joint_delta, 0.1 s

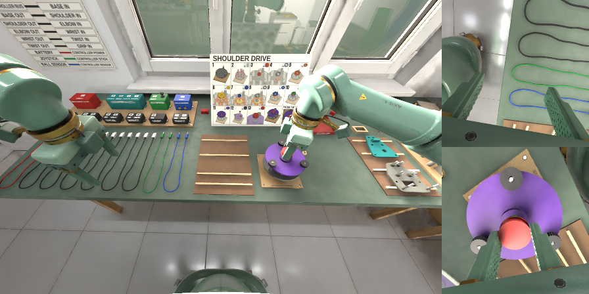R joints 89 47 -72 112 -141 123 131, 498 -212 122, -1 0 -100, -93 36 1, 37. L joints 111 72 -88 132 -123 115 106, 410 298 172, 0 0 -100, 100 -9 0, 77. Torso joints 189. Base. Head 0 51. Camera 212 0 495, 63 0 -78, 0 -100 0

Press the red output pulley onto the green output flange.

R498503500501500498499463 B500500500
